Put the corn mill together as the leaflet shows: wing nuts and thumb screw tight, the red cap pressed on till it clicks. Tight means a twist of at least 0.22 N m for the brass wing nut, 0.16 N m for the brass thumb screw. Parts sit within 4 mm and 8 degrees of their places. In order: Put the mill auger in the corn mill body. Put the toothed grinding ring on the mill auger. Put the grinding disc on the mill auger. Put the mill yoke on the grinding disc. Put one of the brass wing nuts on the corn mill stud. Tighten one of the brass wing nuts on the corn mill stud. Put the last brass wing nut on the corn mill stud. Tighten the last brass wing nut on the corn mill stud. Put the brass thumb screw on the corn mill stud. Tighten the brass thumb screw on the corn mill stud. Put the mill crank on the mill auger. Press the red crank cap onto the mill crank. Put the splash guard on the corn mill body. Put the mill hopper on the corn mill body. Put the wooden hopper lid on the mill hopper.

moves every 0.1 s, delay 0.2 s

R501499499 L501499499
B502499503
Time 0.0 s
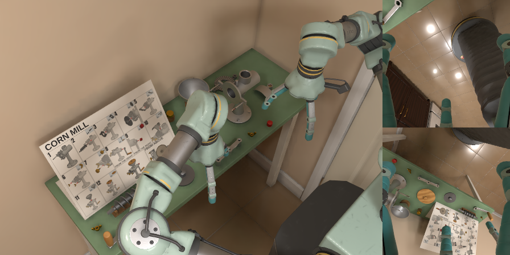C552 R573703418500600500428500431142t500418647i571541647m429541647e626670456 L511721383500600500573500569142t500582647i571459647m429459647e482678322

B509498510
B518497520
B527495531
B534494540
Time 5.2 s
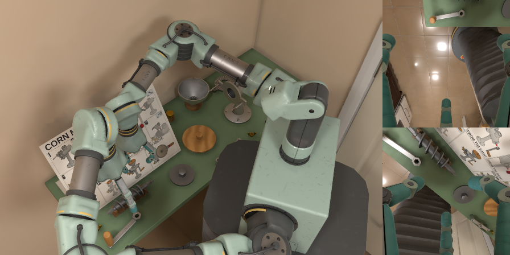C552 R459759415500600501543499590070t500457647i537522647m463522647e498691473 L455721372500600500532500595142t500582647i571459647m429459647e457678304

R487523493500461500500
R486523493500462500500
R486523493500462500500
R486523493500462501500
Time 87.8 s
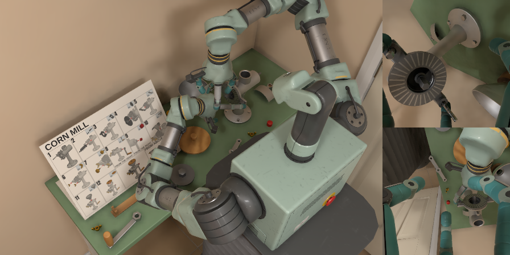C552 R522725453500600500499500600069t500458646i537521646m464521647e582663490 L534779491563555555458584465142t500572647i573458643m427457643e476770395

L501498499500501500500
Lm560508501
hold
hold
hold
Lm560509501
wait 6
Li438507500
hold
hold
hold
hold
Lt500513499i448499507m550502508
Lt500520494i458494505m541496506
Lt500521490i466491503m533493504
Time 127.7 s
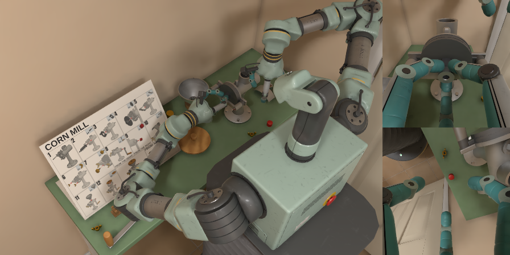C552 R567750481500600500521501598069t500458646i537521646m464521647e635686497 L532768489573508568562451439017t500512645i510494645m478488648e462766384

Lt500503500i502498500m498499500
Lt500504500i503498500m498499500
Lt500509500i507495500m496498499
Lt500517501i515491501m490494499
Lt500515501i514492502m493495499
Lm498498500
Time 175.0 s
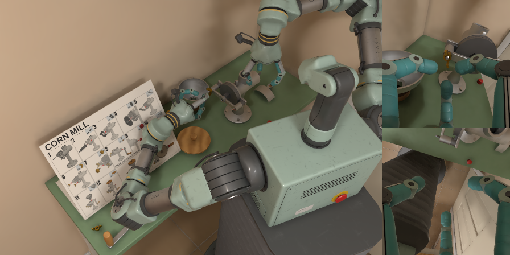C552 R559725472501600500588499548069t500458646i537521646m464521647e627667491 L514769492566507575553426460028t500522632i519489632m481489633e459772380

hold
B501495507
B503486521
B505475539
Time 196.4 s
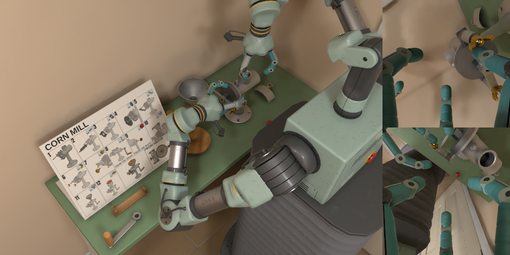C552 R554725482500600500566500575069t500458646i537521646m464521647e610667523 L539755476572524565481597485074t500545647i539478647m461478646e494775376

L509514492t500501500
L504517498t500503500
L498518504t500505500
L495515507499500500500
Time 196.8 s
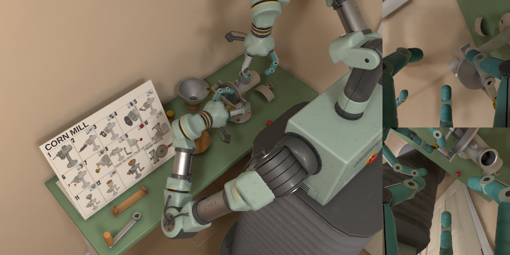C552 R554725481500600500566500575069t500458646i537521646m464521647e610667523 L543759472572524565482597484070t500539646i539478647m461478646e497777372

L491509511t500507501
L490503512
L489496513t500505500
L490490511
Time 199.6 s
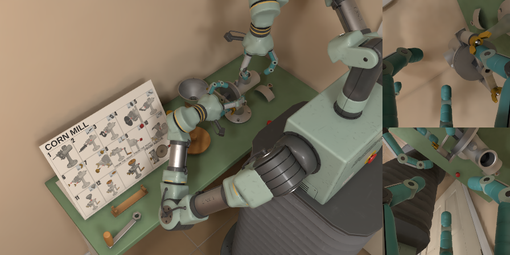C552 R554725482500600500566500575069t500458646i537521646m464521647e610667523 L538755478571525566480597485078t500553647i539478647m462478646e495775378

L519509480t500486498
L519514481t500487498
L517516484t500489498
L515517488
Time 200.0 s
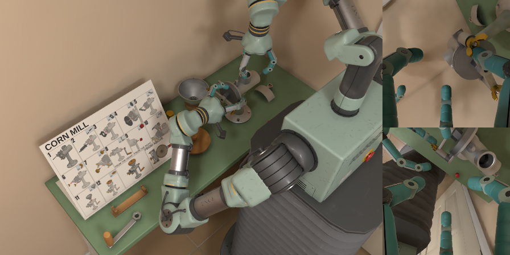C552 R553725482500600500566500575069t500458646i537521646m464521647e610667523 L539758477569524569477597489073t500544646i539478647m462478646e496776374

L505510499
L500509508t500500501
L497503511t500505502
L494497514t500508502
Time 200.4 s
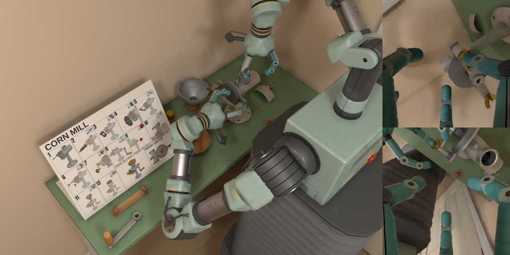C552 R554725480500600501566500575069t500458646i537521646m464521647e610667522 L540762475571525565480597486065t500533644i538478647m462478646e497777373

L495490513t500510502
L496484508t500507501
L501482501t500504501
L505482495t500501500
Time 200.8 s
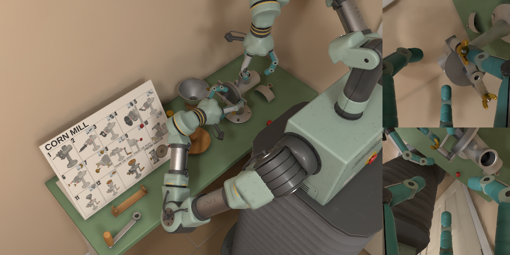C552 R554725481500600500566500575069t500458646i537521646m464521647e610667523 L538760479572525564481597483072t500544647i538478647m462478646e495775378

L509485490
L512490487
L515497484t500494499
L517504482t500494499
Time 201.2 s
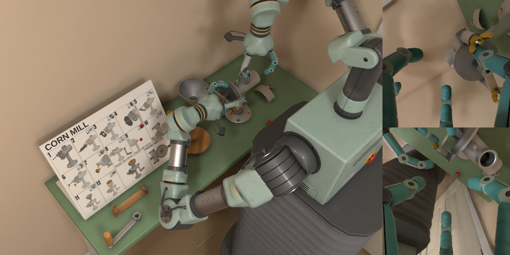C552 R554725481500600500566500575069t500458646i537521646m464521647e610667523 L539755478571525566481597485076t500548647i538478647m462478646e494774378

L512510487t500498500
L508515492t500502501
L502517499
L497517504t500504501
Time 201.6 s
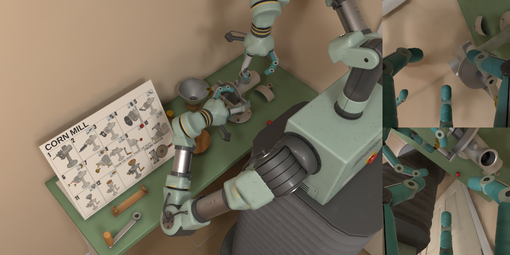C552 R554725481500600500566500575069t500458646i537521646m464521647e610667523 L544757473572525565481597484070t500540646i538478647m462478646e496776374

L493514509t500506501
L491509512
L490501513t500505500
L489495512t500504500
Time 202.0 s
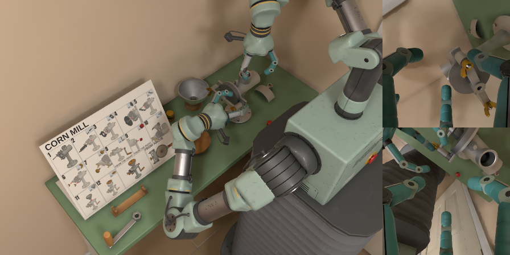C552 R554725481500600500566500575069t500458646i537521646m464521647e610667523 L542763475572525564482597483072t500543647i538478647m462478646e498778374

L492491509
L495490506
Lt500499500
Lt500497499
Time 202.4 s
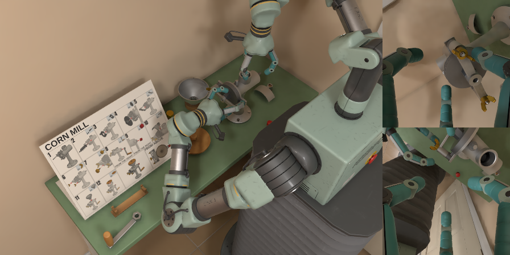C552 R554725481500600500566500575069t500458646i537521646m464521647e610667523 L538761479572525564482597483076t500549647i538478647m462478646e496776377

hold
Lt500496499
Lt500495500
hold
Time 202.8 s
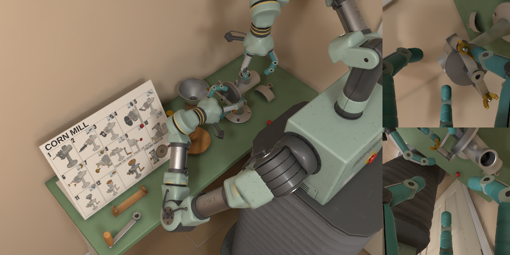C552 R554725481500600500566500575069t500458646i537521646m464521647e610667523 L538761479572525565482597483075t500548646i538478647m462478646e496776378

Lt500495500
L501498499t500495500
L499498497t500499500i494504493m506504492
L492500490t500501500i490506487m511506487
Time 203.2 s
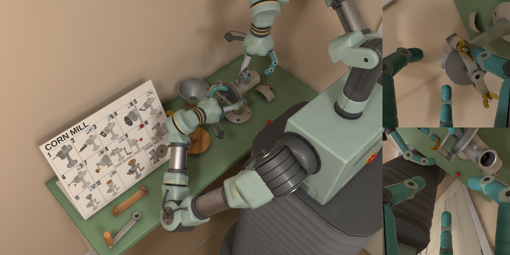C552 R554725481500600500566500575069t500458646i537521646m464521647e610667523 L538761479572525565482597483074t500546647i538478647m462478646e496776378

L488502486504501502500i490506488m510506488
L490504487512503507500i491505493m509505494
L496505492522506513500t500493499i497502500m503501500
L501507495531507518500t500498500i501499499m502501499
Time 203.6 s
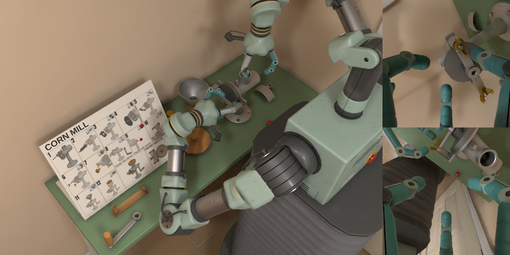C552 R554725481500600500566500575069t500458646i537521646m464521647e610667523 L535761476572523565479597489055t500546647i526485634m474485633e495775373

L504511496537507522500t500493494i497502499m503501499e517514492
L505513496542507524500t500491490e521517492
L506513497543506525500t500494493
L505512497540504523500t500502501
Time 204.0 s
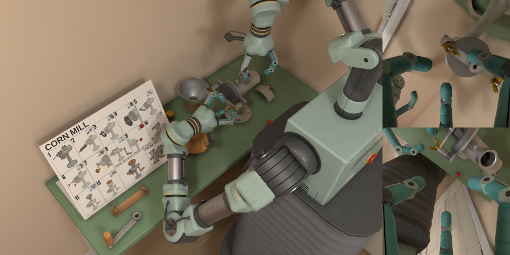C552 R554725481500600500566500575069t500458646i537521646m464521647e610667523 L535765474574513566457585531044t500537641i523487633m477486633e500779369

L505510497534502520500t500499498
L504507497526501515500t500494494
L503505498518501511500t500492493
L502503499512500507500t500494496
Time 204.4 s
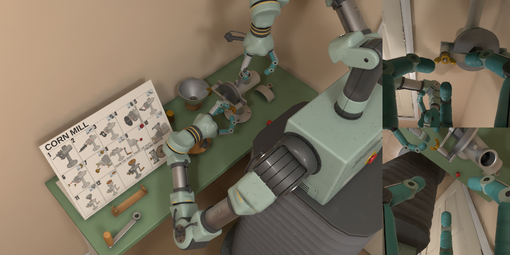C552 R554725481500600500566500575069t500458646i537521646m464521647e610667523 L537769473575503567442551563041t500534636i522487633m478487633e506784367

L502501499507500505500
Lt500497499i498501499m502502499
L501499499501500501500t500492497i491505495m509506495
L501499500t500498500i501500500m499500500
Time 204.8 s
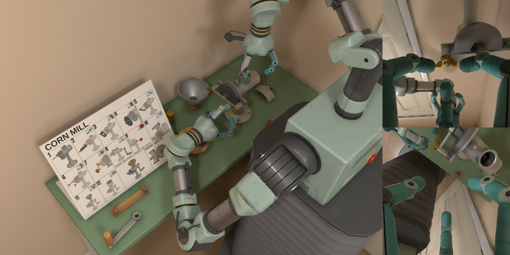C552 R554725481500600500566500575069t500458646i537521646m464521647e610667523 L537770473575500566439539569036t500528632i522488633m479487633e507785367

Li503498501
hold
L503499501m498499501
L507499505498500498500
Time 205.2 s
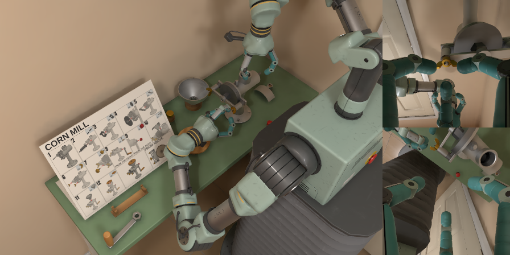C552 R554725481500600500566500575069t500458646i537521646m464521647e610667523 L537770473575500566439539569034t500525632i521488632m479488632e508785367

L512499509496500496500
L515499512495500495500
L513499510495500496500
L509499506
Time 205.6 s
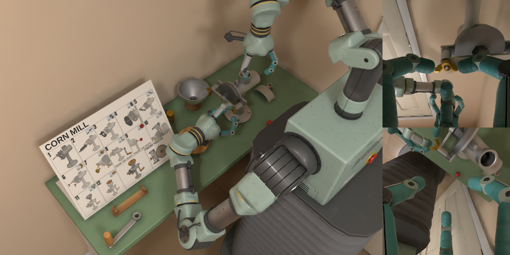C552 R554725481500600500566500575069t500458646i537521646m464521647e610667523 L540770476575500566440544567035t500526632i522487632m478487633e509786369

hold
hold
L500499499500500500500
hold
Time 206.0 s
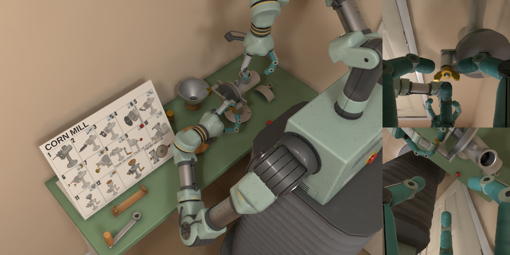C552 R554725481500600500566500575069t500458646i537521646m464521647e610667523 L542770477575500566441547566035t500526632i522487632m478487633e509786371

Lt500494500i496502500m504502500
L501499500501500501500
L501499500502500502500i496502500m504503500
L501499500503500503500t500497500i496502500m504503500
L501498499504500503500i496502500m504502500
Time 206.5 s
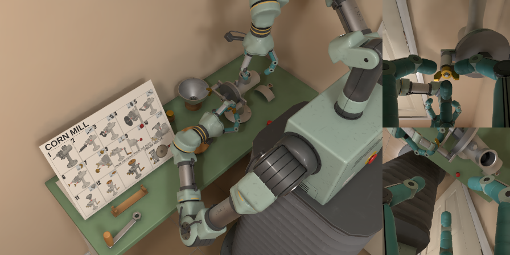C552 R554725481500600500566500575069t500458646i537521646m464521647e610667523 L542770477575500566441546566026t500520632i518489632m482489633e509786371

L501498499504500503500t500497500i496503500m505502500
L501498499503500503500t500502500i496503500m505502500
L502498500503500503500i496503500m504503500
L502498499508500507500i496502500m504503500
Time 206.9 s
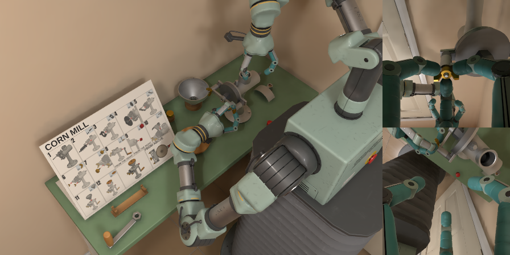C552 R554725481500600500566500575069t500458646i537521646m464521647e610667523 L542770477575500566439541568018t500519633i514492632m487492633e509786371

L501499500520500518500i496502500m500500499
L501499500532500529500t500493497i494503496m507504495
L501499500539500536500t500486492i486508488m516508487e502501503
L501499500541500537500t500481487i480512479m523512478
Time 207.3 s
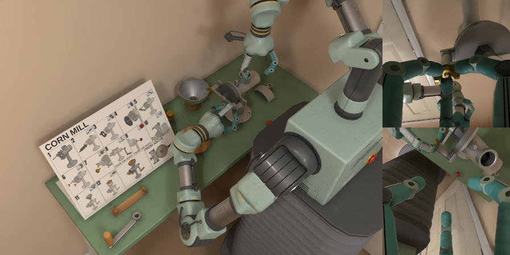C552 R554725481500600500566500575069t500458646i537521646m464521647e610667523 L542770477575500566434514574015t500520632i511494633m488494633e509786371

L500499499542500537500t500485489i479511479m522512479
L499499499542499537500t500486490i479510481
L499498499542499537500
L499498499542499538500i479509481
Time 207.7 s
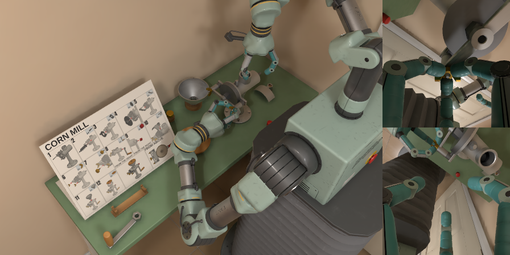C552 R554725481500600500566500575069t500458646i537521646m464521647e610667523 L542770478575500566443449565010t500515631i511496631m489495631e510786371

L499498499542499538500
L499498499542499538500
L499498498542500537500
L499498498541500537500e501501502
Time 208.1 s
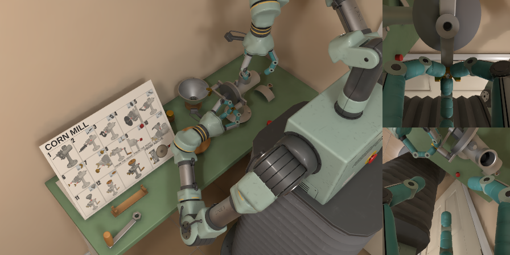C552 R554725481500600500566500575069t500458646i537521646m464521647e610667523 L542770478575500566478406526010t500515631i511496631m489494631e510786371

L500498498541500537500
L500498498540499536500
L500498498537500532500
L500498498531500527500
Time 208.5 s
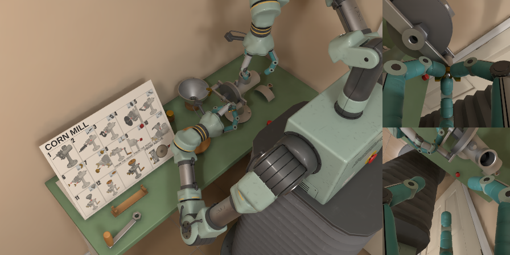C552 R554725481500600500566500575069t500458646i537521646m464521647e610667523 L542770478575501566522405476010t500515631i511496631m489494631e510786372

L500498498523500520500
L500498497515500513500
L500499497508500507500
hold
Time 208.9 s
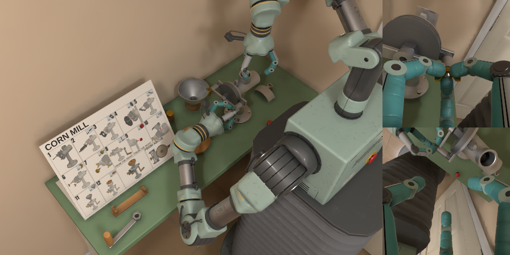C552 R554725481500600500566500575069t500458646i537521646m464521647e610667523 L542770478575501567546427449010t500515631i511496631m489494631e510786371

hold
hold
L501499499500500500500
hold
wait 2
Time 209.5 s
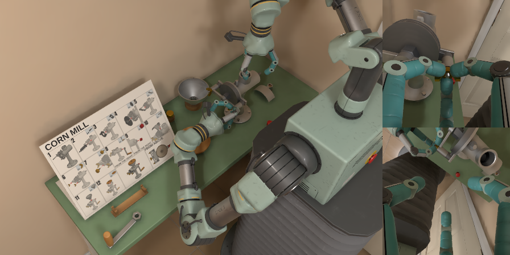C552 R554725481500600500566500575069t500458646i537521646m464521647e610667523 L542770478575501567548430447010t500515631i511496631m489495631e510786372

L501499499500500500500
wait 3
L500499498497500497500t500489492i482507486m518509485
L500499497494500493500t500496497i492503495m508504495
L500499497492500491500t500501500i500499500m499500500
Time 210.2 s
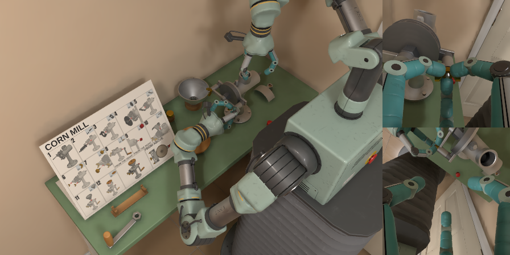C552 R554725481500600500566500575069t500458646i537521646m464521647e610667523 L542770478574501567548430447010t500515631i511496631m489495631e510786372

L500499497492500491500t500502500i501499500m498499500
L500499498492500492500t500503500i502498500m497499500
L501499499492500493500t500504500i503497500m497499500
L501499499494500495500t500509500i509491499m491495500
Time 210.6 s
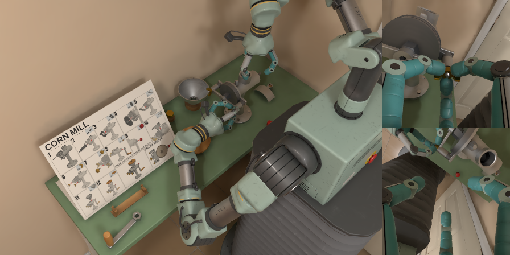C552 R554725481500600500566500575069t500458646i537521646m464521647e610667523 L542770478575500567541421454014t500516631i514497632m488493632e510786371

Lt500507501i510490500m492495501
Li509490500
Li504494501m497498501
Li499499500
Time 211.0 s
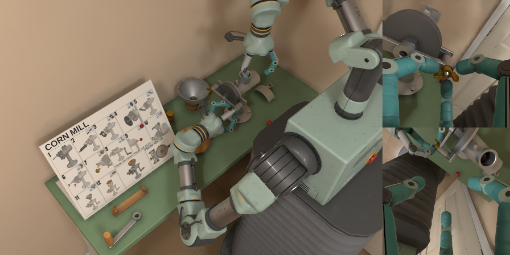C552 R554725481500600500566500575069t500458646i537521646m464521647e610667523 L542770478575501567537416460033t500525632i523488632m480489632e510786371

L500498499i497502500
L493498493
L486498487499500499500i499502501
L487499487492500493500
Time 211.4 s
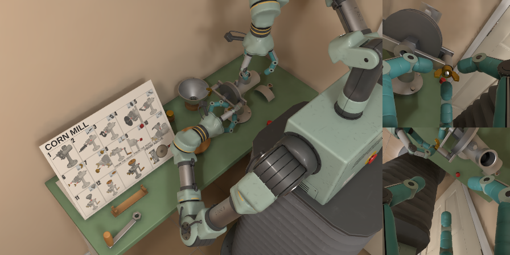C552 R554725481500600500566500575069t500458646i537521646m464521647e610667523 L542770477575500567536416460035t500525632i523486632m478488633e509786370

L493499491483500484500
L499499496473500475500
L500498499466500469500
L501498500462500465500e499500502
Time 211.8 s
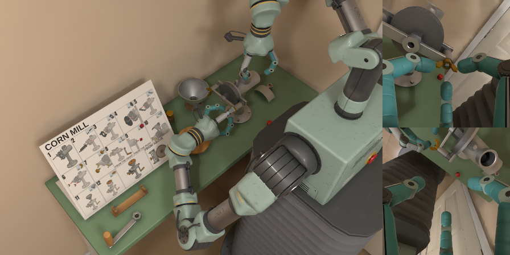C552 R554725481500600500566500575069t500458646i537521646m464521647e610667523 L537770474575500567526408471035t500525632i522488633m478488633e507785367

L501498500459500463500
L501499499457500461500
L501499499456501461500
L501499499456501460500e498498501
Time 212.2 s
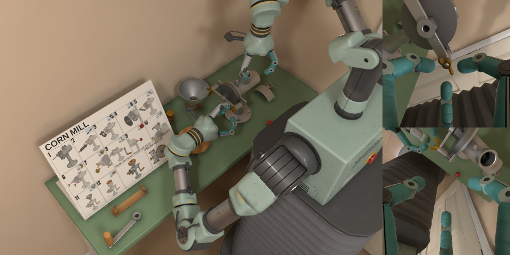C552 R554725481500600500566500575069t500458646i537521646m464521647e610667523 L537770474574500567484403518035t500525632i522488633m478488633e507784367

L501498499456500460500
L501498499456500460500
L501499499457500461500
L501499499457500461500
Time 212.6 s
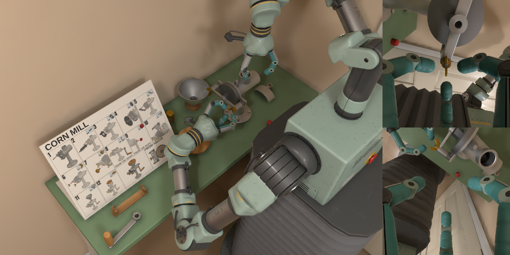C552 R554725481500600500566500575069t500458646i537521646m464521647e610667523 L537770473575500567445443562035t500525632i522488633m478488633e506783366

L501499499456500461500e497498501
L501498499456500461500
L500498499457500462500
L501498499461500464500
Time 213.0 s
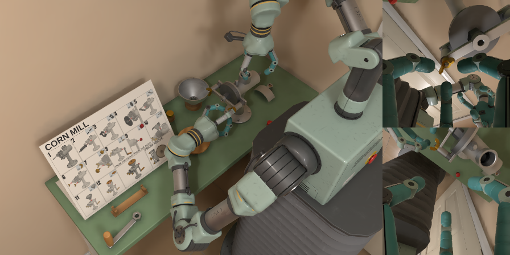C552 R554725481500600500566500575069t500458646i537521646m464521647e610667523 L537770473575500567434512574035t500525632i522488633m478488633e505783366

L501499499466500468500
L501499500472500474500
L501499500479501481500
L501499500486500487500
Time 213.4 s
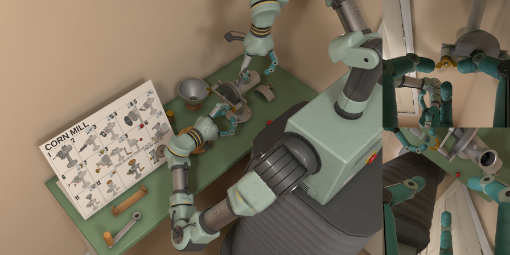C552 R554725481500600500566500575069t500458646i537521646m464521647e610667523 L537770473574500567452569554035t500525632i522488633m478488633e503781365

L501499499491500492500
L501498499494500495500
L501498499495500496500
L501498500495500496500
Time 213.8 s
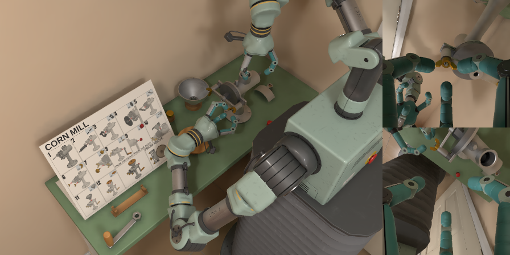C552 R554725481500600500566500575069t500458646i537521646m464521647e610667523 L537770473574500567464584540035t500525632i522488633m478488633e502781365

L501499500496500496500
L501499500497500497500
hold
hold
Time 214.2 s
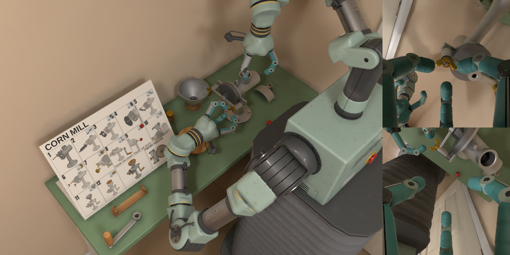C552 R554725481500600500566500575069t500458646i537521646m464521647e610667523 L537770473574500567468588536035t500525632i522488633m478488633e502781365

hold
L505499502505500505500
L508499505510500510500
L511498508515501514500
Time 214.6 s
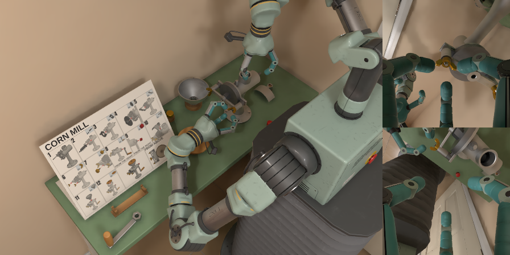C552 R554725481500600500566500575069t500458646i537521646m464521647e610667523 L537770473574500567468588536035t500525632i522488633m478488633e502781365

L512498509516501515500
L511499508515500513500
L509499506511500510500
L505499503506500506500
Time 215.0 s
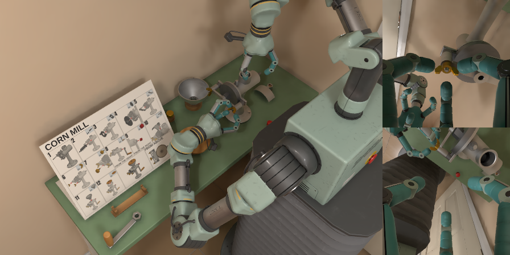C552 R554725481500600500566500575069t500458646i537521646m464521647e610667523 L541770476575500566455573551035t500525632i522488633m478488633e503782368

hold
hold
hold
L501499499501500501500t500496501i495502500m505502500
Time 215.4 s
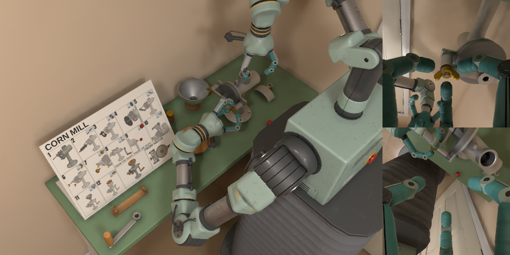C552 R554725481500600500566500575069t500458646i537521646m464521647e610667523 L542770477575501566451568555035t500525632i522488633m478488633e504782369

L501499499503500502500
L501499499503500503500t500496500i495502500m505503500
L501499500503500503500t500496500i495503500m505503500
L501499500503500503500i495503500m504503500
L501499500503500503500t500496500i495503500m505503500
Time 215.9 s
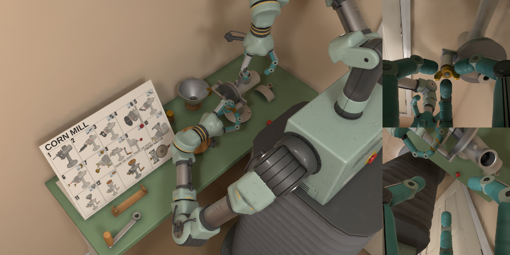C552 R554725481500600500566500575069t500458646i537521646m464521647e610667523 L542770477575501566449565557023t500520633i517490633m484491633e504782369

L501498499503500502500t500501500i495503500m505503500e504503502
L502498499505500504500t500502499i495503499m505503499
L502498499516500514500t500499499i499501499m501501499
L501499500528500526500t500491495i491504493m509505493
